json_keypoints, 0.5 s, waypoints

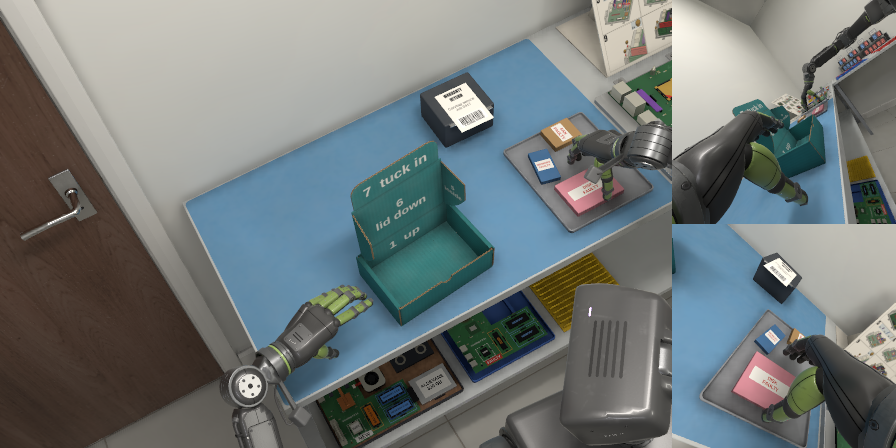R 531 -298 908, 1 0 -100, 100 9 1, 90, tips 15 -6 124, 21 99 126, 4 99 125, -12 100 122, -28 100 105. L 408 263 967, 24 -62 -75, -26 70 -67, 96, tips 15 12 123, 22 -106 124, 4 -106 125, -12 -107 121, -27 -101 104. Base. Camera -217 365 2231, 55 -11 -83, -38 -92 -13
{"right": {"points": [529.9, -297.3, 1028.3, 476.6, -302.5, 907.8, 585.8, -292.8, 908.9], "thumb": [15.5, -5.6, 124.3], "index": [21.2, 99.4, 125.5], "middle": [4.4, 98.9, 124.8], "ring": [-12.2, 99.9, 121.8], "little": [-27.5, 99.8, 104.7]}, "left": {"points": [379.8, 338.1, 1056.0, 393.1, 303.8, 927.9, 423.3, 222.8, 1005.2], "thumb": [14.9, 12.3, 122.9], "index": [21.5, -105.9, 124.2], "middle": [4.0, -106.1, 125.3], "ring": [-12.4, -106.9, 121.5], "little": [-27.2, -101.0, 104.0]}, "base": [0.0, 0.0, 0.000]}

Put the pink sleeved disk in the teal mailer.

{"right": {"points": [531.3, -297.7, 988.6, 477.9, -302.5, 868.0, 587.1, -293.8, 869.1], "thumb": [15.4, -5.8, 124.1], "index": [21.2, 99.3, 125.6], "middle": [4.4, 100.0, 124.8], "ring": [-12.2, 99.7, 121.9], "little": [-27.5, 100.0, 105.0]}, "left": {"points": [379.9, 337.9, 1056.0, 393.2, 303.7, 927.9, 423.5, 222.6, 1005.1], "thumb": [14.9, 12.2, 122.8], "index": [21.5, -106.3, 124.0], "middle": [3.8, -106.1, 125.6], "ring": [-12.3, -106.8, 121.6], "little": [-27.9, -104.2, 101.9]}, "base": [-0.1, 0.2, 0.000]}
